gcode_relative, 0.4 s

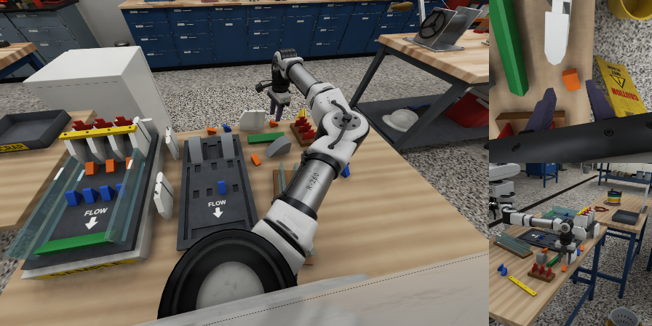R 837 -264 65, 0 0 -100, 98 18 0, 44. Base. Head -10 52. Camera 244 -14 508, 61 -11 -78, -18 -98 0

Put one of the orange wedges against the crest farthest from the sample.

G91 G1 X1.0 Y-0.1 Z-33.6 A0.0 B0.0 C0.8 S43.8
